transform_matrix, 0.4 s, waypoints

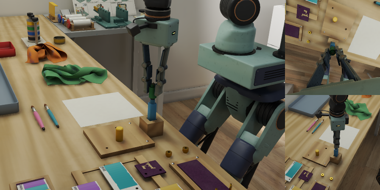R 448 145 143, 0 -1 -100, 48 -88 1, 20. Camera 963 935 520, -48 -78 -39, -86 51 4
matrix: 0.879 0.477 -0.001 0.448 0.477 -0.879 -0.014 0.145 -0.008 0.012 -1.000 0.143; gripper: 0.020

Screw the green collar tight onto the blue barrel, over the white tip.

matrix: 0.880 0.475 0.003 0.448 0.475 -0.880 0.001 0.145 0.003 0.000 -1.000 0.138; gripper: 0.016
